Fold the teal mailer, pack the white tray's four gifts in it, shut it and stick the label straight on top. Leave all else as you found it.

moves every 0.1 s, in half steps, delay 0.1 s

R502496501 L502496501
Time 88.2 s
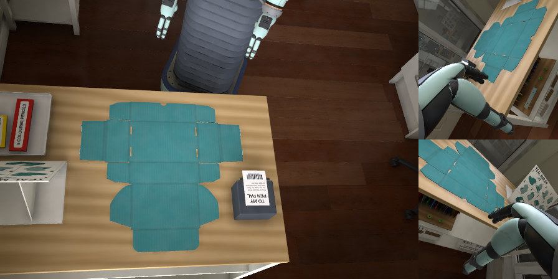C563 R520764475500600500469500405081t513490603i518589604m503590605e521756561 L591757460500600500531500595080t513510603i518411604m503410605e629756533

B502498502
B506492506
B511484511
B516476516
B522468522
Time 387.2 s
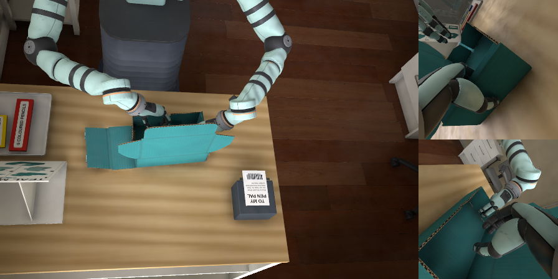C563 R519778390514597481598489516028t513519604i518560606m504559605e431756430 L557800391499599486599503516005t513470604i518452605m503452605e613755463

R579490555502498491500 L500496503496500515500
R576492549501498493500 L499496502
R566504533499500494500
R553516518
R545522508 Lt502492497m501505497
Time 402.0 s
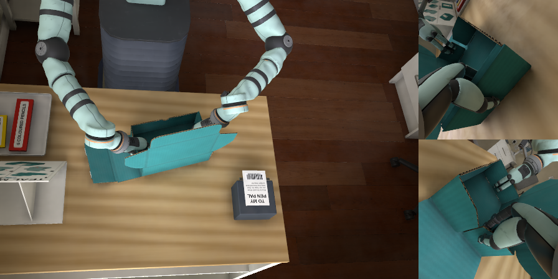C563 R506795368512598482594495532000t512534604i519543604m501543605e439750426 L557800391518598491594485531003t513470604i521455604m505454603e612752460

L499506502507500479500
L499506502507502482500t502475489i499513494
L500506500505502488500
hold
Rm503488493
hold
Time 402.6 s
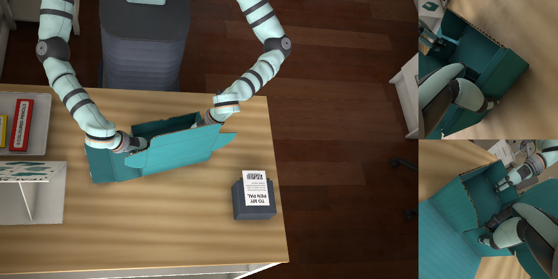C563 R506795369512598482594495532000t512534604i519543604m501543605e439750426 L557800391530595494592473529004t513470604i518453605m505453603e610749455

hold
Rm500489494
Rt503522490i498488494m500492496
R499504502t501508497i499496498m499497498
R499502502t500499500i500501500m498500500 Lt503475489
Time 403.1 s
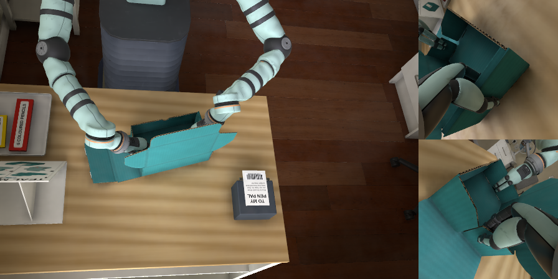C563 R506795368512598482595495532000t513534604i519543604m507543605e439750426 L557800391529595494592473529004t513470604i518454605m505453603e610749455

R499500502i499501500m500501500
R499496502t500498500i500501500m500502500
R499494502t500498500i500502500m500502500
R499492502t500495500i500506500m499507500 L499506502
Rt500490500i500512501m499512500
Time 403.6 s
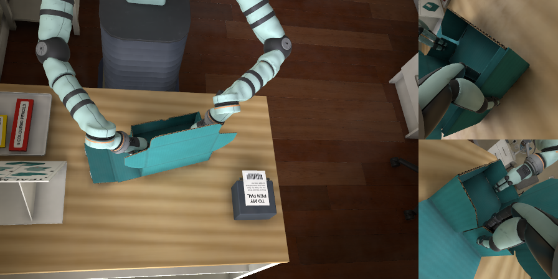C563 R506795368511598482595495532003t513531605i519546605m505546606e439750426 L556801391530595494592473529004t513470604i518454605m505453603e610749455

Rt500489500i499512501m499512500
hold
Rt500496500
hold
hold
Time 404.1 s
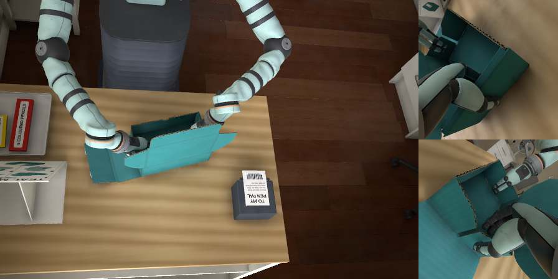C563 R506794368511598483595495532028t513519605i518559606m504560606e439750426 L556800391530595494592473529004t513470604i518453605m505453603e610749455

Lt504474488m499510496
R496498502
hold
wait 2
R495456512 L499504502502498494500
R498416524 L499502504503498497500
